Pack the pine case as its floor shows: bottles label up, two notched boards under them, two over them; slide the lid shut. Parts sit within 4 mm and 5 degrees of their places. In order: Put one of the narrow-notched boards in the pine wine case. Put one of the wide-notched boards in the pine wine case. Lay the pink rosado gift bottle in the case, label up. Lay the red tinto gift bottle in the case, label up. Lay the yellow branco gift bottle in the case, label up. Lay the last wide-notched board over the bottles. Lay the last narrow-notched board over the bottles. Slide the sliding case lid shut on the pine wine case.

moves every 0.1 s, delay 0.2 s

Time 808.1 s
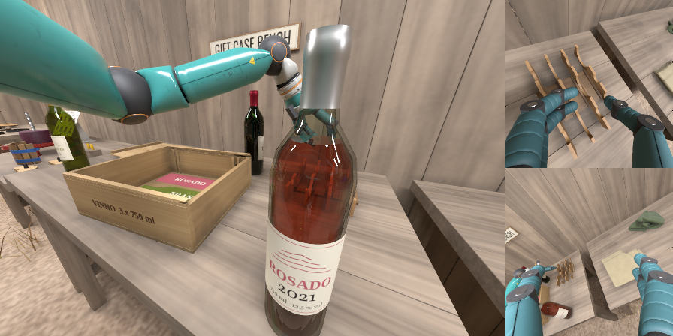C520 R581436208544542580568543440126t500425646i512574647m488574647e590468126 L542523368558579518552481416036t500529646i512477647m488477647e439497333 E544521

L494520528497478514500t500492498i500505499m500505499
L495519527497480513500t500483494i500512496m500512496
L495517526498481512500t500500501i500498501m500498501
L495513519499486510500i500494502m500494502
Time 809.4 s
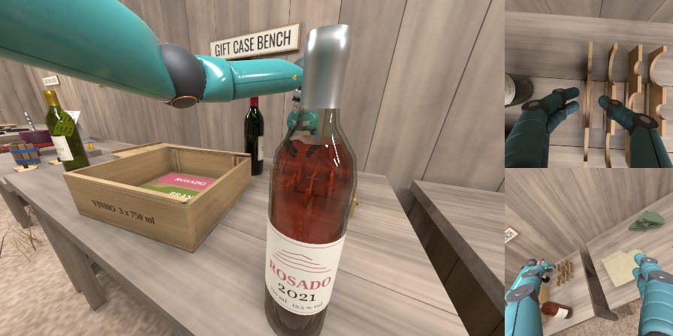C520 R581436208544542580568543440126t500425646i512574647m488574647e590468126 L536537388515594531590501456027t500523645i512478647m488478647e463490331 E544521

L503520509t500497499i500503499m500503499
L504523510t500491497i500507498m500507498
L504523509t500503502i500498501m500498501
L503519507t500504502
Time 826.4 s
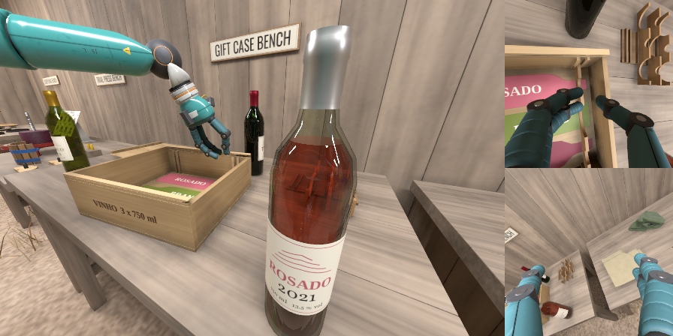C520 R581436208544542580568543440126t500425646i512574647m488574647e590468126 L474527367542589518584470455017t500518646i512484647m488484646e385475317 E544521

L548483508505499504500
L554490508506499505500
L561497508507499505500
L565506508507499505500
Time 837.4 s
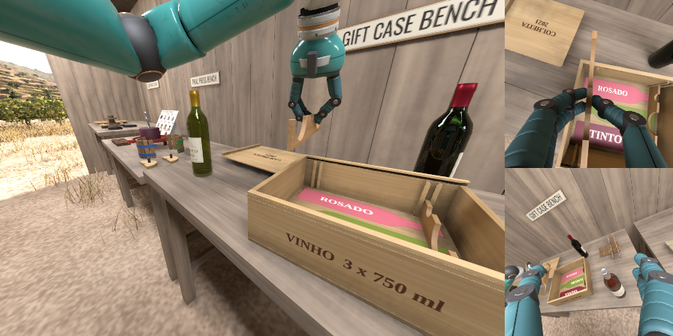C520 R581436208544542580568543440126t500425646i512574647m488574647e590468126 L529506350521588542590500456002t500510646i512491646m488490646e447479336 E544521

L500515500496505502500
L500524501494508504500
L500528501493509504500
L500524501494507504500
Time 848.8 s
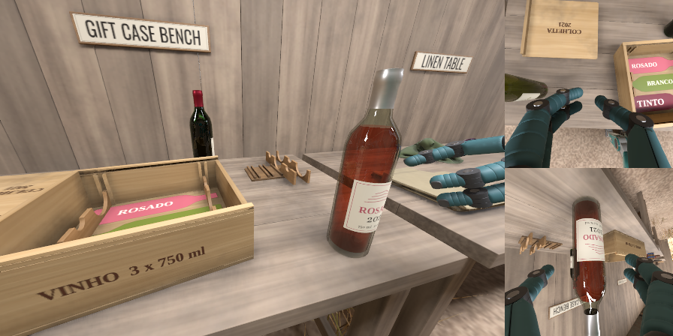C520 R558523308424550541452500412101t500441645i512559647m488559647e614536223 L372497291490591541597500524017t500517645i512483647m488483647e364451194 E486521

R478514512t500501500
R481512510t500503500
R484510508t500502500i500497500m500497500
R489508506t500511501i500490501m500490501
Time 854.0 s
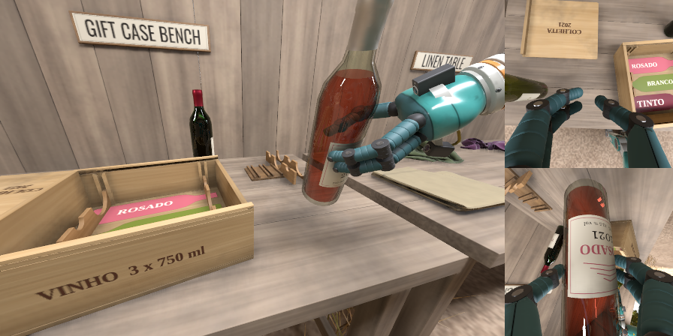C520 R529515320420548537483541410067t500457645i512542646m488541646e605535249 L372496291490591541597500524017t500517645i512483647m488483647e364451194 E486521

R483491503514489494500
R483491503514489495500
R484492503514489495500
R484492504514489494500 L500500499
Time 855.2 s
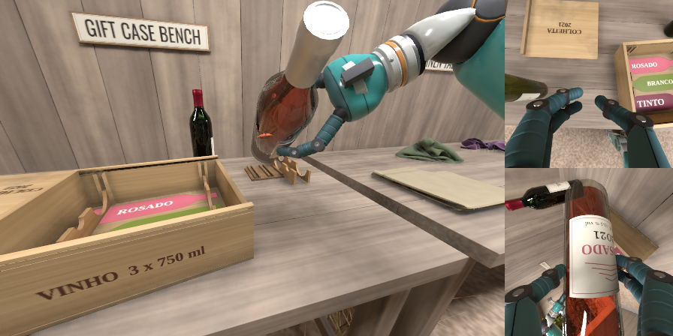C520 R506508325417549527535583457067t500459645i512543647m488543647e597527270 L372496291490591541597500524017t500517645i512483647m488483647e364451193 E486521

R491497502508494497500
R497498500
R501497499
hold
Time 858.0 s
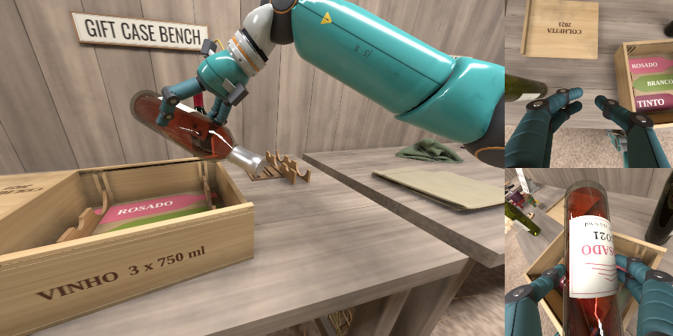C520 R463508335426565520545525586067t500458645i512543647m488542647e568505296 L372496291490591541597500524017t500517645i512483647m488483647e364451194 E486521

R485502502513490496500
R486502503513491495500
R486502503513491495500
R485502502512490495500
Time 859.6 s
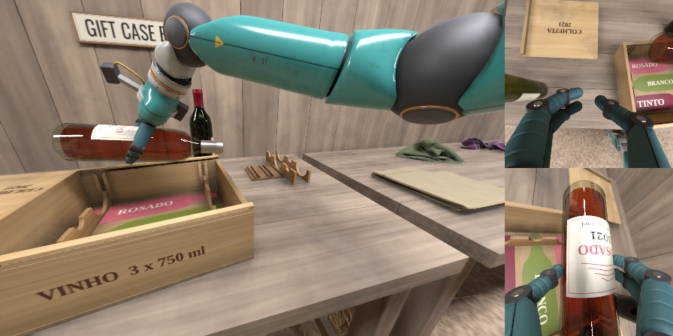C520 R435518341434569530484448584067t500455645i512540647m488539647e543493300 L372496291490591541597500524017t500517645i512483647m488483647e364451193 E486521

R491500502508494497500i500474494m500473494
R495498500505496498500
R499497499503498499500
R501497499
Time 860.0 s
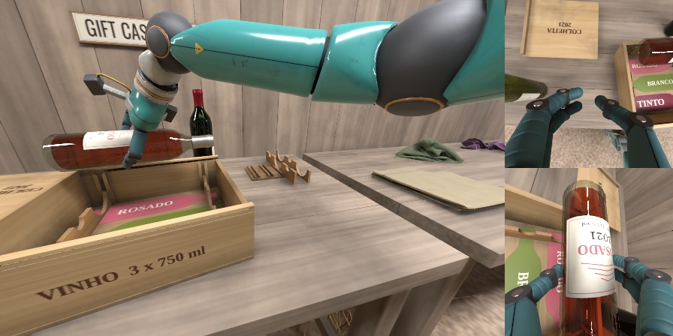C520 R429520343434568532472439574067t500455645i512539647m488539647e538491299 L372496291490591541597500524017t500517645i512483647m488483647e364451193 E486521

R501497499
hold
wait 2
R501496499
hold
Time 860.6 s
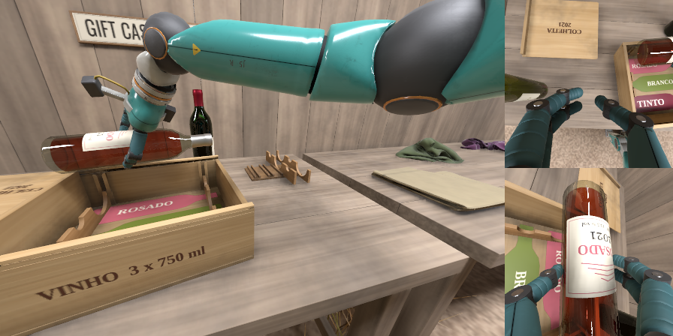C520 R429520343435568532471438573067t500455645i512539647m488539647e537491299 L372496291490591541597500524017t500517645i512483647m488483647e364451193 E486521

R501495499
Re499503499
hold
R501497498
hold
R502498499500500501500
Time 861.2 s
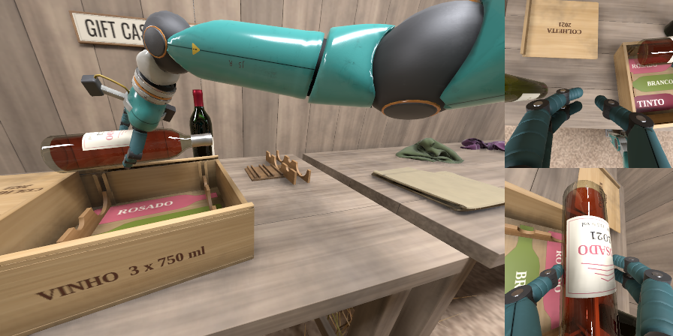C520 R429520343435568532471438573067t500455645i512539647m488539647e537492299 L372496291490591541597500524017t500517645i512483647m488483647e364451193 E486521

R503501501499499502500
R503509501498499502500
R502520501499499502500
R501527500
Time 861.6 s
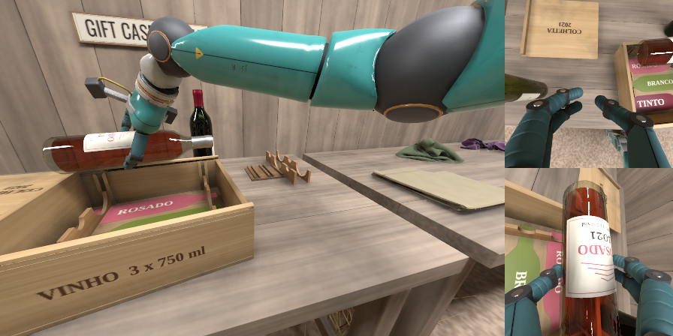C520 R429521343433568531471438573067t500455645i512539647m488539647e537493299 L372496291490591541597500524017t500517645i512483647m488483647e364451194 E486521

R500528501
R499524501 L500499499
R500522502
R500518501
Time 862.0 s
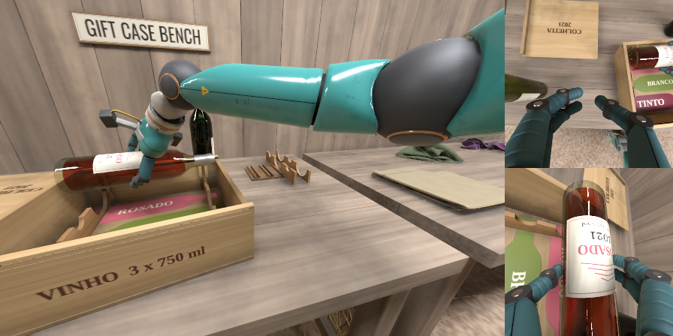C520 R429534344432567530471438573067t500455645i512539647m488539647e538499297 L372496291490591541597500524017t500517645i512483647m488483647e364451193 E486521

R500515500
R500513500
R500511500
R501508500
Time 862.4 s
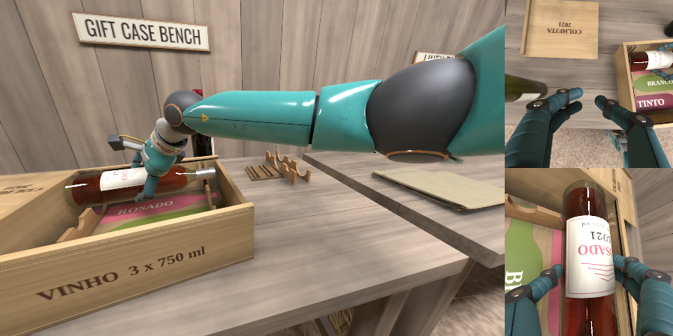C520 R429543345432567530471438573067t500455645i512539647m488539647e536503295 L372496291490591541597500524017t500517645i512483647m488483647e364451193 E486521

R501506499
R501504499
R501502499
R501499499
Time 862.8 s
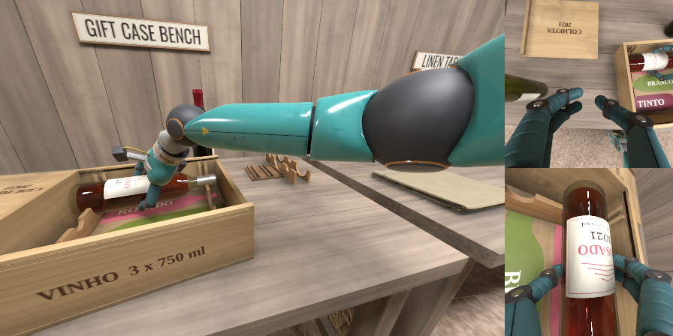C520 R429548345432567530471438573067t500455645i512539647m488539647e535505293 L372496291490591541597500524017t500517645i512483647m488483647e364451193 E486521

hold
R501498499
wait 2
R501500499t500519498i500486498m500486498
Rt500499500i500499500m500499500
R502499499t500498500i500501500m500501500
R502499499t500498500i500502500m500502500
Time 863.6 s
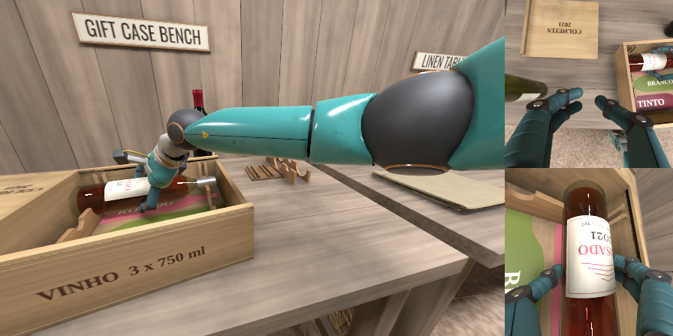C520 R429549345432567530472438573068t500455645i512540647m488540647e535505293 L372497291490591541597500524017t500517645i512483647m488483647e364451194 E486521

Rt500497500i500504500m500503500
R502500499t500497500i500507500m500507500
R504498499t500498500i500505500
R506495498t500501500m500504500
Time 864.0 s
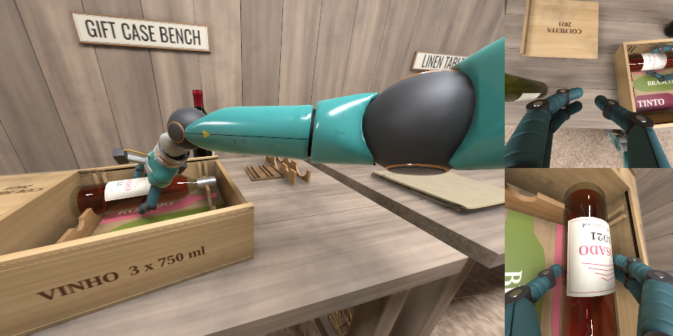C520 R429549345432567530471438573075t500451645i512543647m488543647e535505293 L372497291490591541597500524017t500517645i512483647m488483647e364451194 E486521

R509491497m500501500
R512486495
R516478494
R516470493e521494507
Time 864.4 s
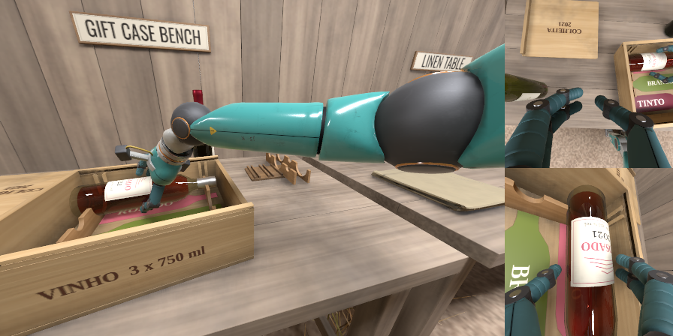C520 R432546343432567530471438573079t500451645i512547647m488548647e539505294 L372497291490591541597500524017t500517645i512483647m488483647e364451194 E486521

R514461494
R512454496499500500500
R508447498
R505445498
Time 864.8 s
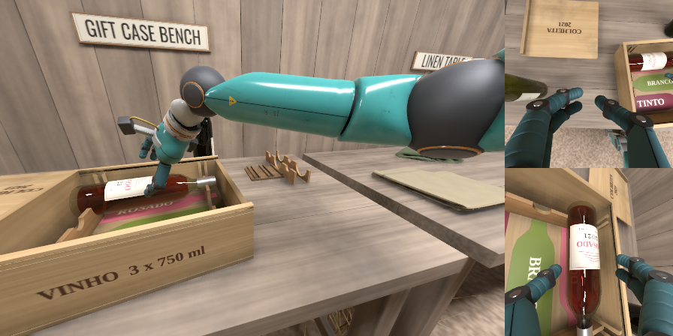C520 R439532341432567530471438573079t500451645i512547647m488548647e547502298 L372497291490591541597500524017t500517645i512483647m488483647e364451194 E486521

R502444499
R501448500e495473506
R500465500
R499486500
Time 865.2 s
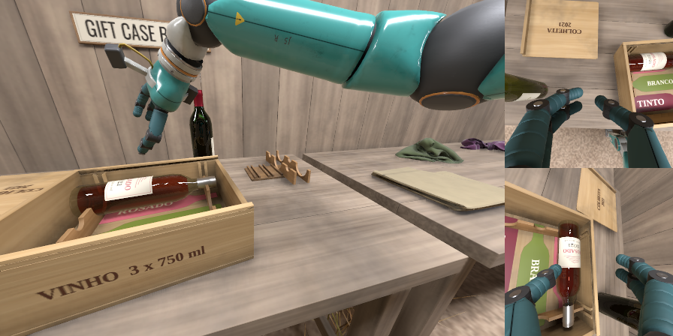C520 R441508340432567530472438573079t500451645i512547647m488548647e550490302 L372496291490591541597500524017t500517645i512483647m488483647e364451194 E486521

R500502501
R500510500
R500509500
hold
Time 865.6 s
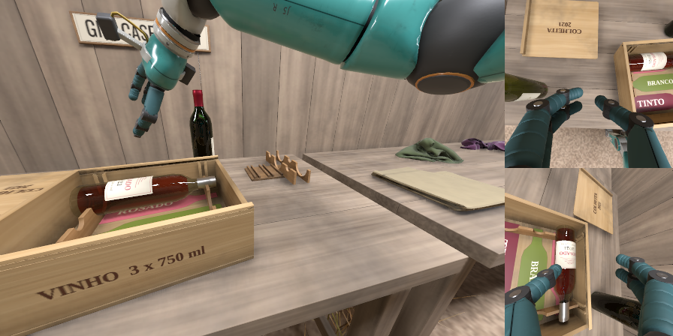C520 R441503340432567530471439574079t500451645i512547647m488548647e549486302 L372497291490591541597500524017t500517645i512483647m488483647e364451194 E486521

hold
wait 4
R500500501
hold
hold
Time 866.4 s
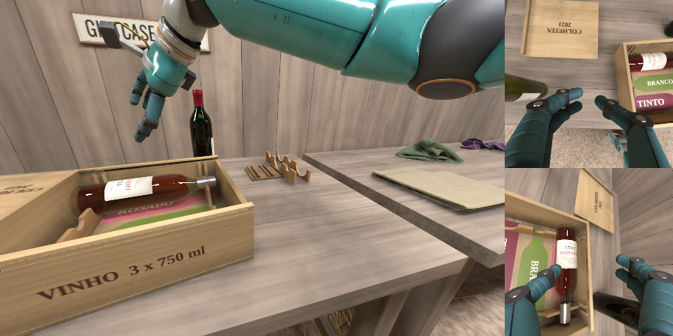C520 R440505340432567530471439574079t500451645i512547647m488548647e549487302 L372496291490591541597500524017t500517645i512483647m488483647e364451194 E486521

hold
B504500500
B517499500
B533498499
B544497498
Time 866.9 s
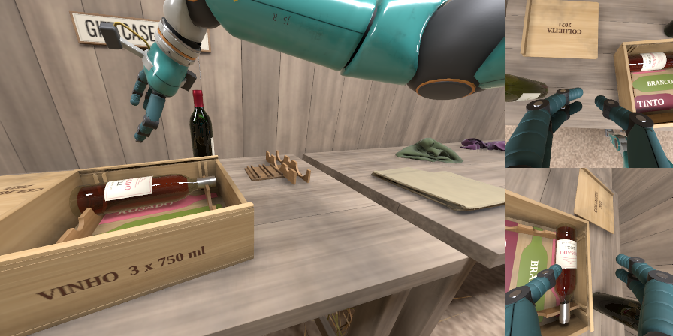C520 R440505340432567530472438573079t500451645i512547647m488548647e549487303 L372496291490591541597500524017t500517645i512483647m488483647e364451194 E486521

B547496498
B541497499
B528498500
hold
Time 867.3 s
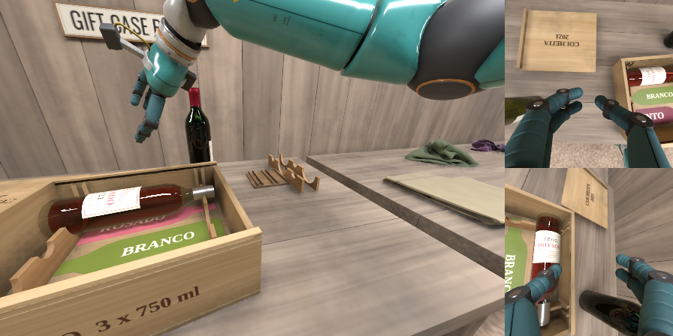C520 R440506340432567530471439574079t500451645i512547647m488548647e549487302 L372497291490591541597500524017t500517645i512483647m488483647e364451193 E486521

hold
hold
hold
hold
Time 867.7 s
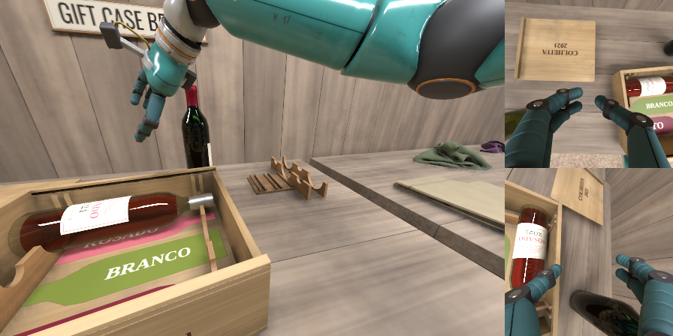C520 R440505340432567530471439574079t500451645i512547647m488548647e549487302 L372496291490591541597500524017t500517645i512483647m488483647e364451193 E486521

hold
hold
hold
hold
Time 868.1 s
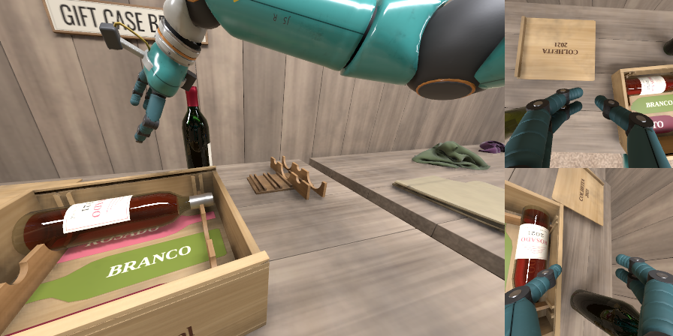C520 R440505340432567530471439574079t500451645i512547647m488548647e549487302 L372497291490591541597500524017t500517645i512483647m488483647e364451193 E486521

hold
E503500
E521500
E551500
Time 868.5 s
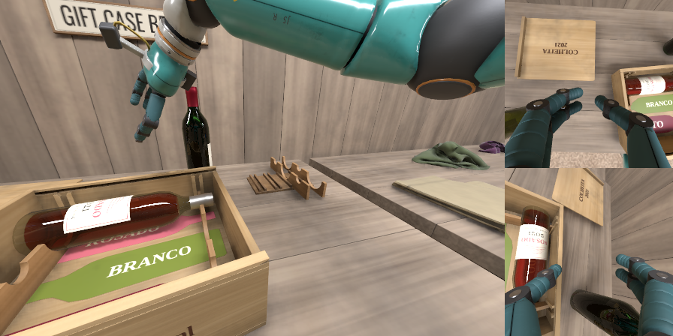C520 R440505340432567530471438574079t500451645i512547647m488548647e549487302 L372496291490591541597500524017t500517645i512483647m488483647e364451194 E486521

E582500
E601500
E600500
E578500
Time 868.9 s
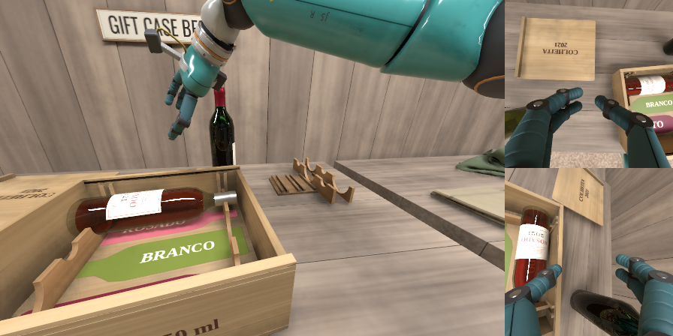C520 R460505348438567541485438577079t500451645i512547647m488548647e561487292 L385496311497591542600500507017t500517645i512483647m488483647e360451217 E496521

hold
hold
hold
hold
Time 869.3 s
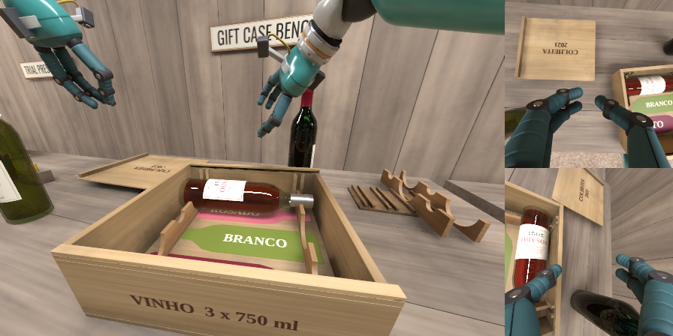C520 R505505353457567560513438578079t500451645i512547647m488548647e579487264 L421496345512591540596500471017t500517645i512483647m488483647e365451266 E517521

hold
hold
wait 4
L508499501501501500500t500509500i500492500m500492499
L519497503502502499500t500517500i500483500m500484499
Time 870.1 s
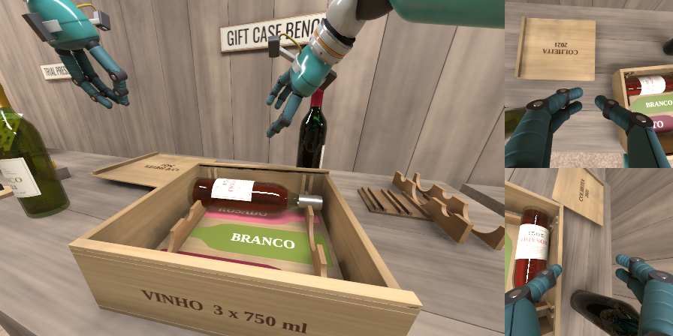C520 R508505352458567561515438577079t500451645i512547647m488548647e580487262 L424496346513591540595500469017t500517645i512483647m488483647e366451269 E519521

L534495505503503498500t500520500i500480500m500480500
L546493507503504498500
L554492508504505498500
R501500499 L559491509505506497500m500497500
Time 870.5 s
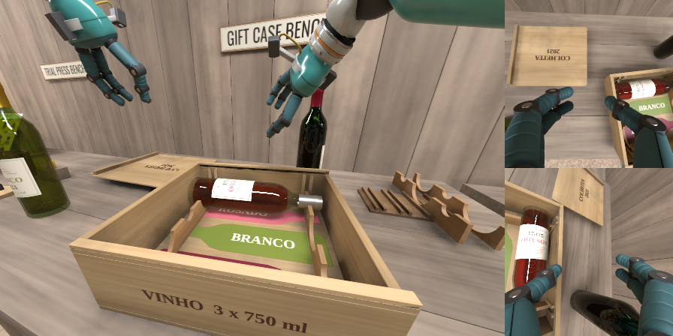C520 R508505352458567561515438577079t500451645i512547647m488548647e580487262 L435495348516589543594499466051t500535645i512467647m488467647e368453274 E519521

R507499494498501502500 L561491509506506497500
R515497487496503504500 L560491509506506497500e536507532
R528495476493506507500 L560491509505506497500e538504529
R538494466491508509500 L560491509505506497500
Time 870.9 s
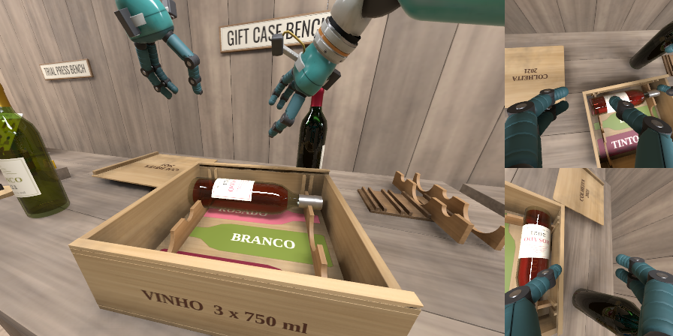C520 R510505350458568561517440578079t500451645i512547647m488548647e581487262 L461491352523585547591499458059t500539645i512462646m488462647e381459289 E519521

R545494460489509510500 L560492509506506497500
R548492457488509511500 L559491509506506497500
R548493457487509512500 L557492508505505497500
R549493457487509512500 L555492508505505497500
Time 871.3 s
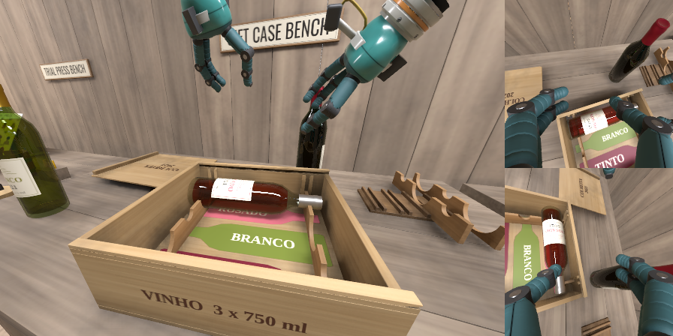C520 R527502335456570557534455582079t500451645i512547647m488548647e596489252 L487487356531580551586498450059t500539645i512462646m488462647e399461301 E519521

R548493457487509512500 L552492508505505497500
R548492457487509512500e529500453 L550492508505505497500
R546493459488509511500 L547494507505505498500
R542494462489508510500 L541494506504504498500
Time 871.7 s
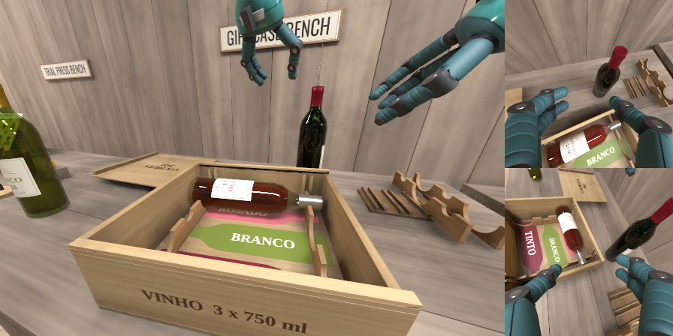C520 R548499316450571550552478582079t500451645i512547647m488548647e612489233 L511483360538575554582499443059t500539645i512462646m488462647e418462308 E519521

R531495472491506508500 L531495505503503498500
R520497482494504505500 L519497503
R509499492497502502500 L508499502501501499500
R503499498 L502500501
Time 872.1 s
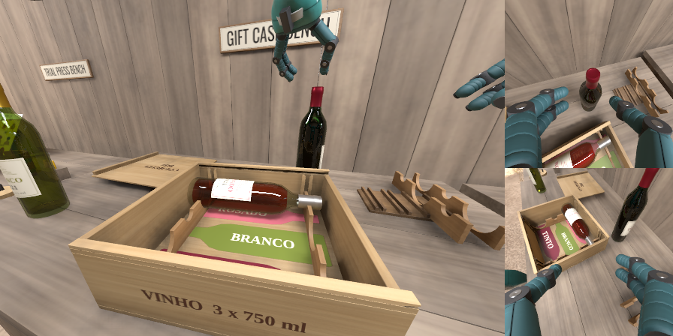C520 R564496302446571546563497578079t500451645i512547647m488548647e621488214 L527481363543571555579500439059t500539645i512462646m488462647e433461309 E519521

hold
hold
hold
L503505504t500496500i500504500m500504500
L507512509t500495500i500505500m500505500
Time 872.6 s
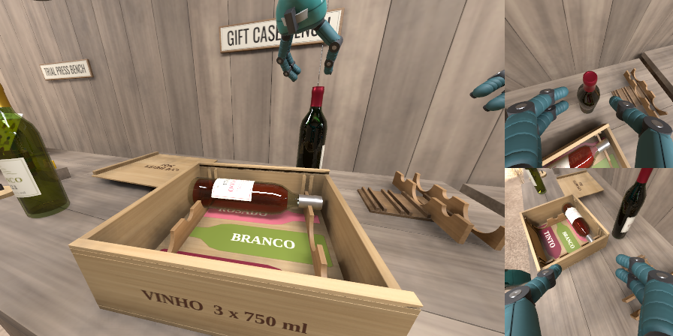C520 R565496300446571545563499577079t500451645i512547647m488548647e622487211 L528481363544571555579500438059t500539645i512462646m488462647e435461309 E519521

L512519515t500495500i500505500m500505500
L514522518t500495500i500505500m500505500
L513522517t500497500i500502500m500502500
L511519514t500494499i500505499m500505499
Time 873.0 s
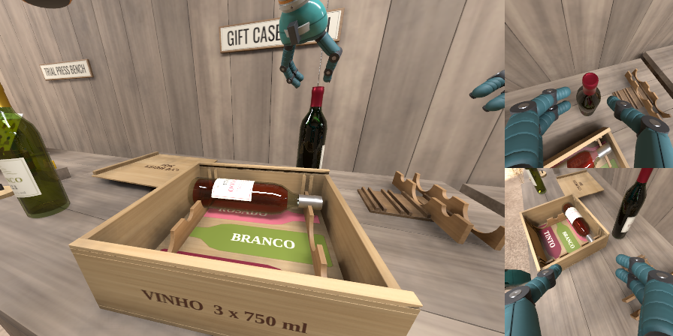C520 R565496300446571545563499577079t500451645i512547647m488548647e622487211 L531485366544571555578500438051t500535645i512466647m488466647e438464309 E519521

L508513510t500499500i500501500m500502500
L505507506t500496499i500504499m500504499
Lt500501500i500500501m500499500
Lm500499500
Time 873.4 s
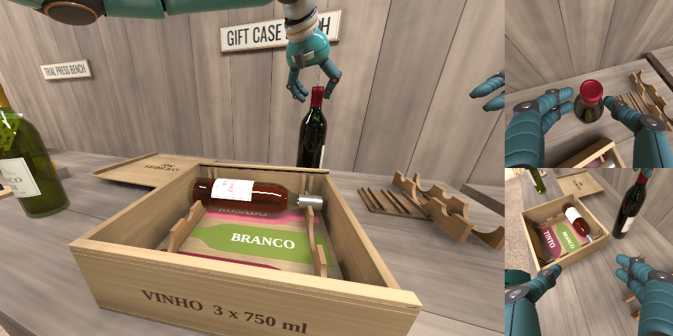C520 R565496300446571545563499577079t500451645i512547647m488548647e622487211 L536494373544571555578500438042t500530645i512470646m488470646e445467309 E519521

L500500500t500502501
hold
Rt500496500i500505500m500504500 Lt500497500i500505499m500504500
Rt500487500i500513500m500513500 Lt500495500i500506499
Rt500488500 L500501500t500495500m500504500
L501501501t500495500i500505500m500504500
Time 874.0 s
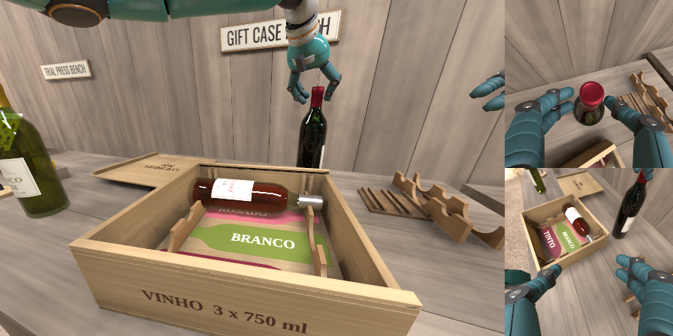C520 R565496300446571545563499577081t500450645i512548647m488548647e622487211 L537494373544571555578500438042t500530645i512471647m488471646e445468309 E519521

L501501501t500495500m500504500
L501501501t500501500i500504500m500504500
Lt500501500i500504500m500504500
Li500504500m500504500
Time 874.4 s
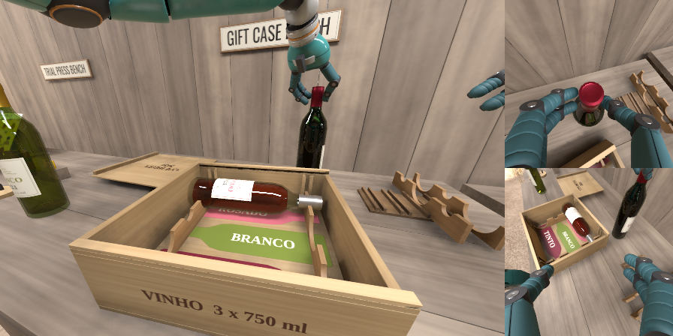C520 R565496300446571545563499577104t500439646i512560647m488560647e622487211 L537495374544571555578500438031t500525646i512477646m488476646e446468309 E519521

L499499501i500504500m500504500
Li500504500m500504500
L500498501i500504501m500504501
Li500504500m500504500
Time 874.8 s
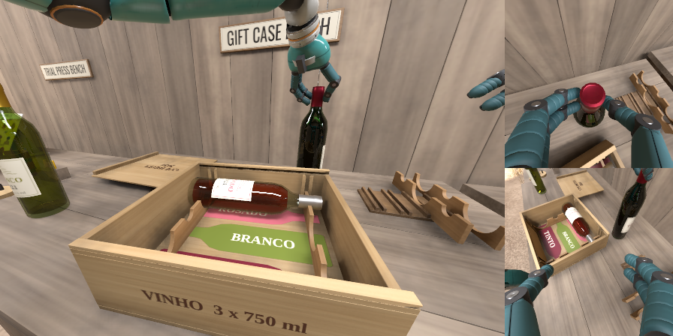C520 R565496300446571545563499577104t500439646i512560647m488560647e622487211 L537495374544571555578500438028t500526646i512482646m488481646e446468309 E519521

L500498500i500505500m500505500
Li500501499m500501499
L500498500t500486496i500509497m500508497
Lt500474490i500517492m500517493
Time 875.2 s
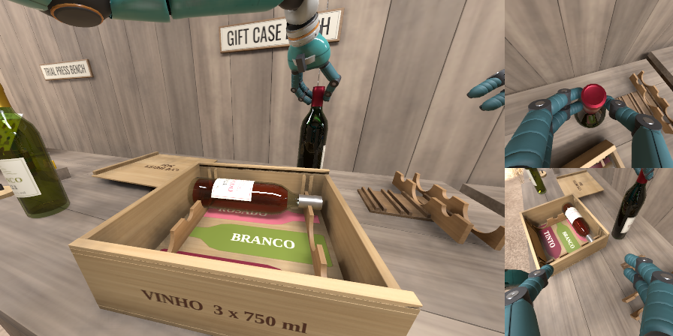C520 R565496300446571545563499577104t500439646i512560647m488560647e622487211 L537494374544571555578500438026t500528646i512486647m488485647e446468309 E519521

L500497500t500467484i500523488m500523489
L500494500t500468485i500523489m500523489
L500490500i500524489m500524489
L501482499501500499500
L501473498
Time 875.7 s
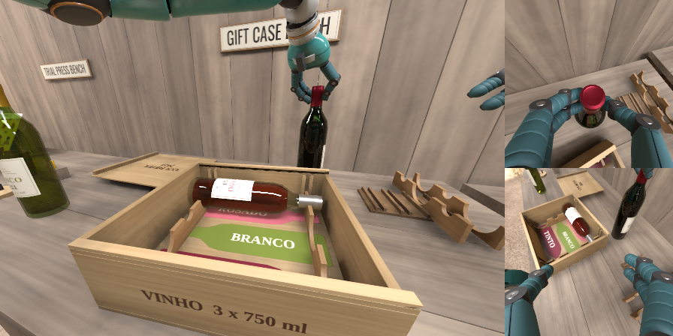C520 R565496300446571545563499577104t500439646i512560647m488560647e622487211 L537494374543571555579500438022t500525645i512487646m488485646e446467308 E519521

L499462497
L498457498
L499452499
L499453498
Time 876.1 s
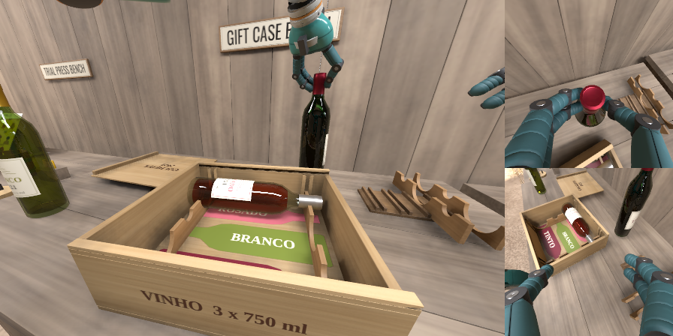C520 R565496300446571545563499577104t500439646i512560647m488560647e622487211 L537485374544571556579500438022t500525645i512487647m488485646e447462308 E519521

L499457492
R499501500 L498464484
R498500504501498503500 L495476473500498500500
R496498510503496506500 L493486463
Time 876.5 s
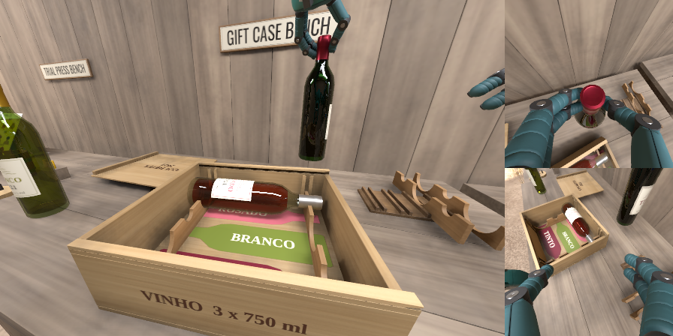C520 R565496300446571545563499577104t500439646i512560647m488560647e622487211 L537466372544571555578500438022t500525645i512487647m488485646e451452305 E519521

R493496519505492510500 L491493457500498500500
R489494526508489514500 L491495454
R487493531509487516500 L492494454500498499500
R487493534509486517500 L492494456
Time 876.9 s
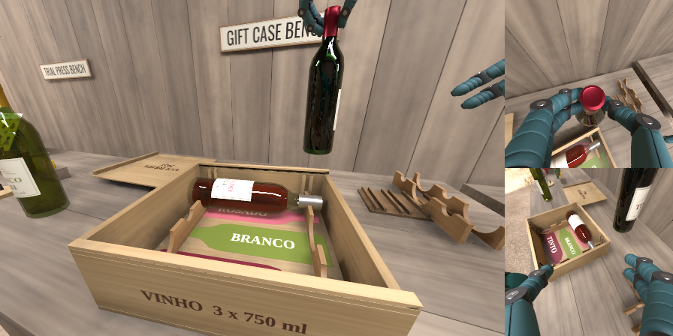C520 R563495305437564544558501582104t500439646i512560647m488560647e620491215 L534459358542571557580501440022t500525645i512487647m488485646e444448306 E519521

R488493533509486517500 L492493461499499500500
R488495530509488516500 L493494466499499500500
R491496523507491512500 L495495474
R494497515504495507500 L496496483500499500500
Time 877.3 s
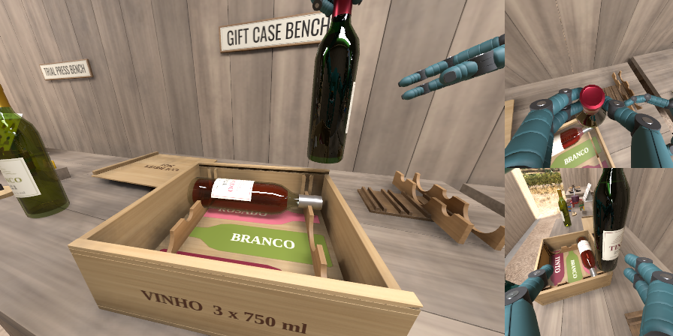C520 R558491319415540535539502592104t500439646i512560647m488560647e610500231 L531458340541570558581500442022t500525645i512487647m488485646e438446306 E519521

R497498506502498503500 L498496491
R499500501
hold
hold
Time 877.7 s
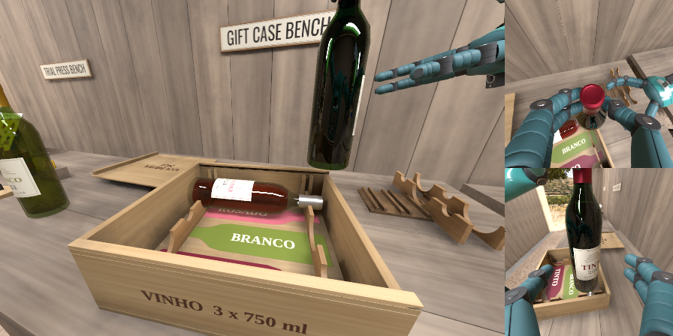C520 R554490326408526529530499595104t500439646i512560647m488560647e603502240 L530457332540570558582500443022t500525645i512486647m488485646e437444305 E519521

R500499499500500500500
hold
hold
hold
